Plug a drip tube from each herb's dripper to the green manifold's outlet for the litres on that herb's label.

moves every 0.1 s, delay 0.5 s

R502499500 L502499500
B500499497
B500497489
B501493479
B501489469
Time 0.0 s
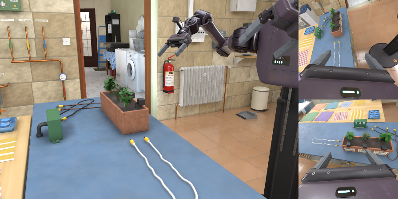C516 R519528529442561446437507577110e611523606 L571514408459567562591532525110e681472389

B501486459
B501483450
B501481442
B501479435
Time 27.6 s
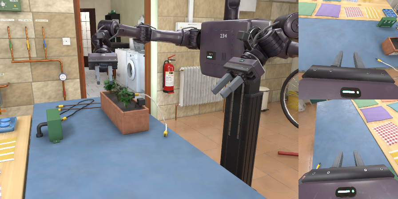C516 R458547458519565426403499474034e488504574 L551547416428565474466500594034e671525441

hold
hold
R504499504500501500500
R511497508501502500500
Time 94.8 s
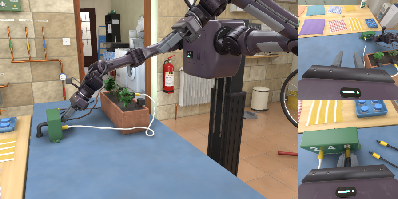C516 R404595490439574472458500591027e479536581 L507517436425565486481500598034e622508436

R504485503
R505478504
R506470505
R507461504500501501500e496493505
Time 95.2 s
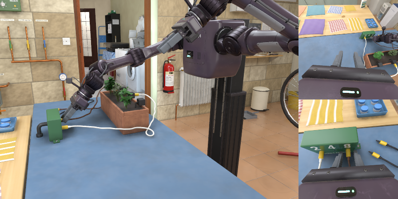C516 R404595491439574472458500591034e479536581 L507517436425565486481500598034e622508436

R506453504499501502500
R506449503498500503500
R505449503498500504500
R502451503498500504500
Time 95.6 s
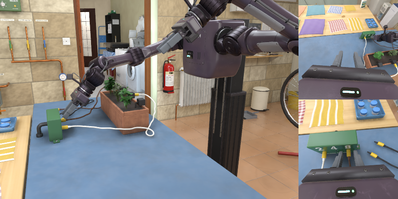C516 R405590491439574472458500591034e478534583 L507517436425565486481500598034e622508436

R501457501498500504500
R500465501498500504500
R500475501499500504500
R500482501
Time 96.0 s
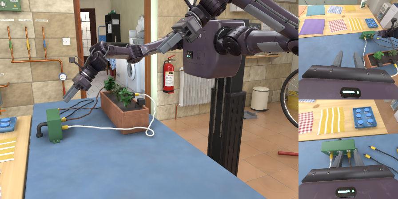C516 R408568492436571470458500591034e475529587 L507517436425565486481500598034e622508436

R501490501499500501500
hold
hold
R500499502
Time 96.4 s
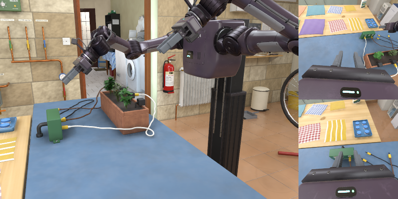C516 R408550493431566469458500591034e474524588 L507517436425565486481500598034e622508436

hold
B503500499
B512502498
B522503497
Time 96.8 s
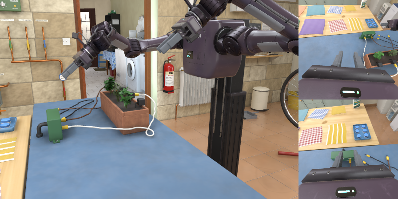C516 R408547492430564468458500591034e474523588 L507517436425565486481500598034e622508436

B527504497
B524504497
B514502498
hold
hold
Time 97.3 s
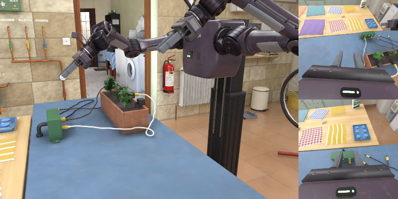C516 R405546492430564468458500591034e470523586 L505516435425564486482500598034e617508433

hold
hold
hold
hold
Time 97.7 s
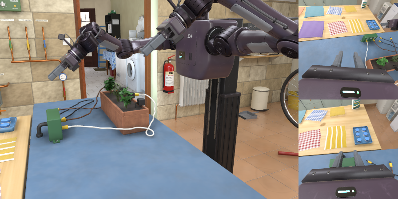C516 R395548487430565469459500591034e464523583 L494518429425565487483500598034e611509429

hold
hold
hold
R501502504500498500500
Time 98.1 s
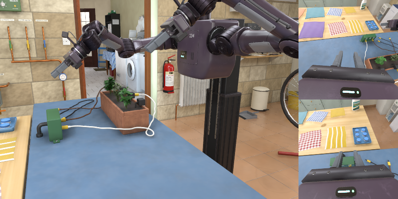C516 R398546489430564469459500591034e465523583 L497517431425564486482500598034e611508430

R500506507500495500500
R499510512500492500500
R499514516499488500500
R499519521499485500500
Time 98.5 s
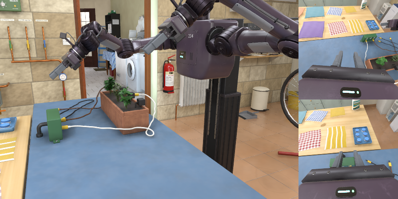C516 R397547488430564469459500591034e465523583 L496517430425565487483500598034e611508429

R500522524500482500500
R500523524500481500500
R500523524500481500500
R500523524500481500500
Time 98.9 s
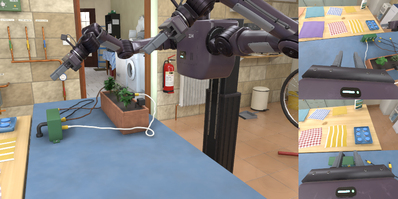C516 R397550491433564462451500587034e463526592 L496517430425565487483500598034e611508429

R500523524499481500500
R500523525499482500500
R500523525500482500500
R500523525500482500500
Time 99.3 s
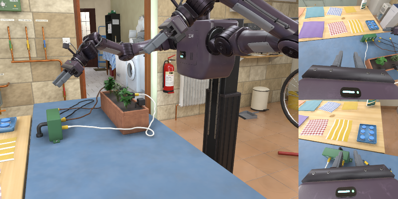C516 R396559500444564448432500573034e464530606 L496517431425565487483500598034e611508429

R501524523499482500500
R501526517499485499500
R500527510500489499500
R499525502500493500500
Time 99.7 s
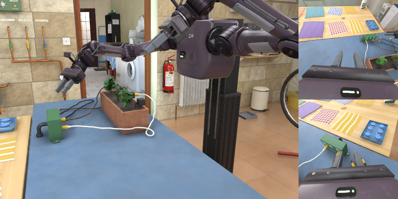C516 R396570510460564434414500551034e466532618 L496517430425565487483500598034e611508429

R499523497
R500517496500499500500
R501510497
hold
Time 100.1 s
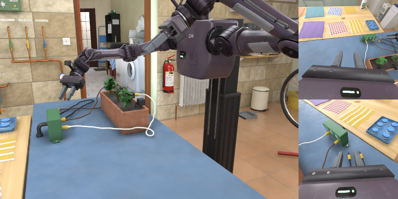C516 R396582520480564425403500526034e467533620 L496517431425565487483500598034e611508429

R501500501
hold
hold
hold
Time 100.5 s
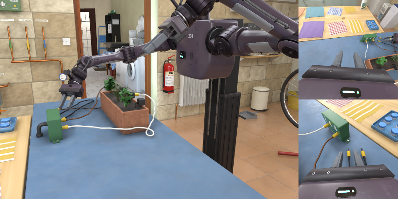C516 R395591519484564424402500521034e467535616 L496517430425565487483500598034e611508429

hold
R501499500
R500499499
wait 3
R501509501
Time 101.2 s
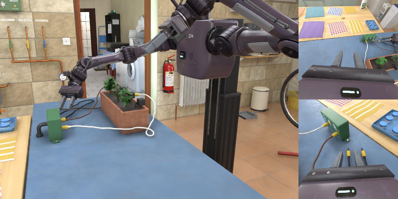C516 R395592518484564424402500521034e467535615 L496517431425565487483500598034e611508429

R501519499
R501522495
R500519492500501501500
R500515493
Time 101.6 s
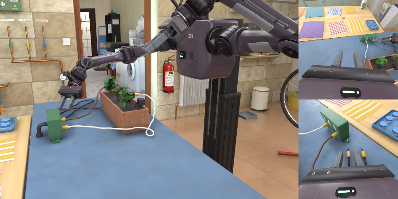C516 R395592518484564424402500521034e466535615 L496517431425565487483500598034e611508429

R500509495
hold
R501500501
hold
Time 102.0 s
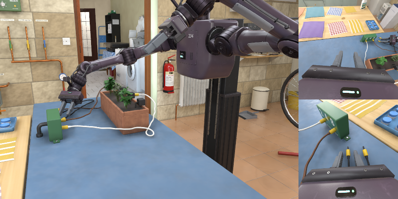C516 R394601516484564425402500521034e467538610 L496517431425565487483500598034e611508429

R501500501500500500466
hold
hold
hold
hold
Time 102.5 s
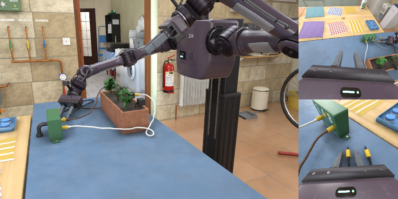C516 R394603514483563425402499521034e467539608 L496517431425565487483500598034e611508429

R500500501
hold
hold
R501498501
R501494501
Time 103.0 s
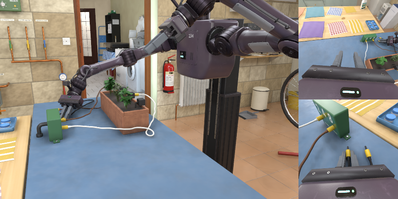C516 R394603514483564425402500521014e467539608 L496517431425565487483500598034e611508429

R501486501
R501475501
R501466501
R501460501
R501454501
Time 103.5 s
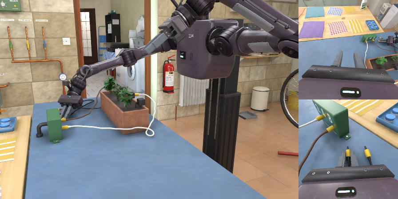C516 R394603514483564425402500522013e467539608 L496517430425565487483500598034e611508429

R502450500
R502447500
R501446501
R501448501
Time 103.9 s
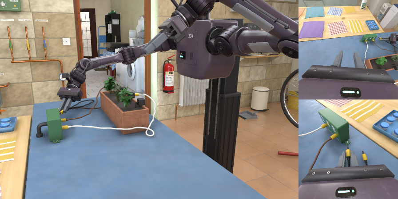C516 R394589514483563425402499522013e466534613 L496517431425565487483500598034e611508429

R501450500
R501458501
R502470501
R501483501
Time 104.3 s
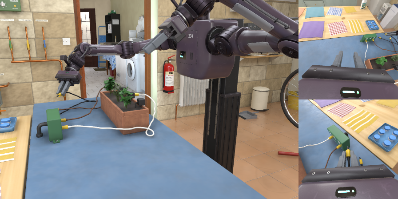C516 R394567514483564425402499522013e464525615 L496517431425565487483500598034e611508429

hold
R501499501
hold
hold
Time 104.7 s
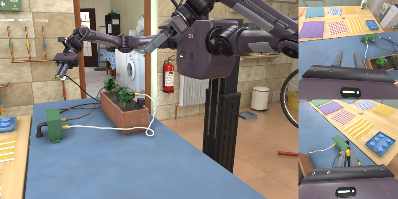C516 R394549514483564425402500522013e463517614 L496517431425565487483500598034e611508429

hold
hold
B498500497
B488498487
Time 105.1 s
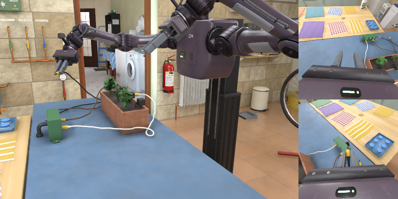C516 R394547514483564425402500521013e462516614 L496517431425565487483500598034e611508429

B473496472
B458495458
B449495449
R505497504 B446495445
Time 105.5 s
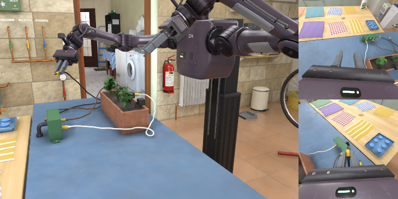C516 R394547515483564425402500522013e463516614 L496517431425565487483500599034e611508430

B449495447
B457496455
B469497468
B485498484
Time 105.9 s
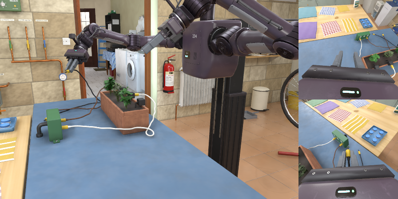C516 R405547545474563427406499533013e485516637 L496517450424565496495500600034e610509435

hold
hold
hold
hold
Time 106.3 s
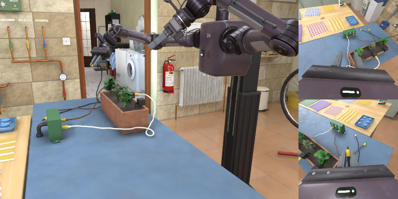C516 R421547576465563431411500545013e508516654 L499517470424565505507500600034e610508439

hold
hold
hold
hold
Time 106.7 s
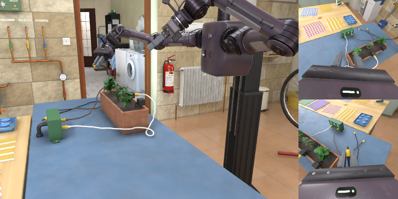C516 R421548578464564432411500546013e514516657 L497518471424565507509500600034e609508441

hold
hold
hold
hold
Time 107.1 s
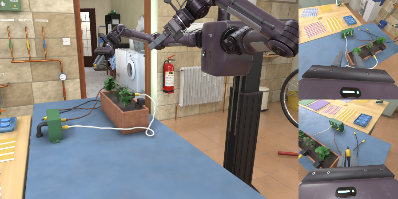C516 R423547579464563432411499546013e514516658 L499517472424565507509500600034e610508441

hold
hold
hold
hold
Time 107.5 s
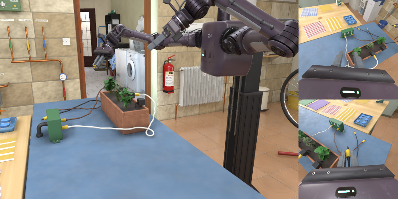C516 R422547579464564432411500546013e514516658 L499517472424565507509500600034e610508441

hold
hold
hold
hold
